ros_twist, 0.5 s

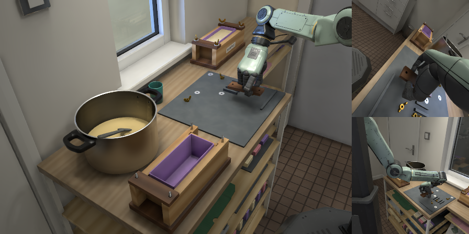R 280 -402 66, 0 0 -100, 76 65 0, 21, tips 22 29 129, 23 83 130, 8 54 76, -14 51 67. Base. Camera 757 498 703, -17 -78 -60, -97 24 -4

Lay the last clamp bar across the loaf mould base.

twist: {linear: {x: 0.062, y: 0.066, z: 0.070}, angular: {x: -0.01, y: -0.02, z: 0.00}}
gripper: {position: 0.006}
thumb: {thumb_x: 0.000, thumb_y: 0.000, thumb_z: 0.000}
index: {index_x: 0.000, index_y: 0.000, index_z: 0.000}
middle: {middle_x: 0.000, middle_y: 0.000, middle_z: 0.000}
ring: {ring_x: 0.000, ring_y: 0.000, ring_z: 0.000}
cmd_vel: {linear: {x: 0.000, y: 0.000}, angular: {z: 0.000}}
